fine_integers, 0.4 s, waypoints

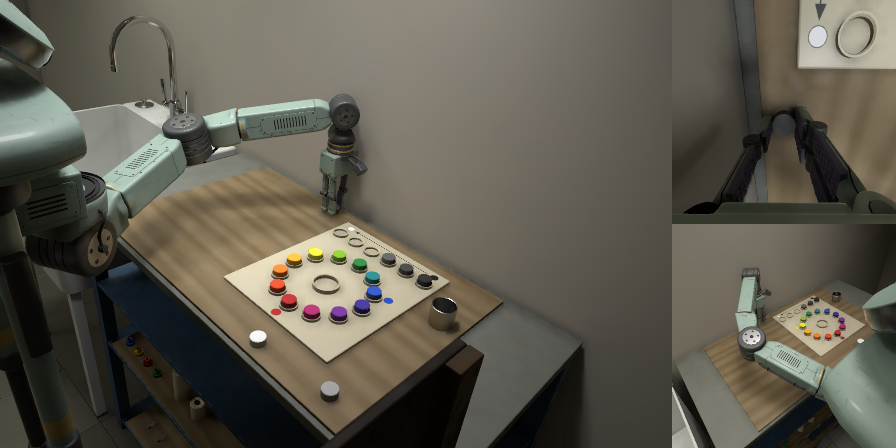R 846 -45 34, 0 0 -100, -100 0 0, 28. Base. Camera -28 -850 678, 64 58 -51, 71 -70 9
84554,-4459,3395,22160,-22236,-55,2810,0,0,0

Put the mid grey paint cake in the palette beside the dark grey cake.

84202,-4814,5395,22262,-22115,30,2036,7,-37,-1
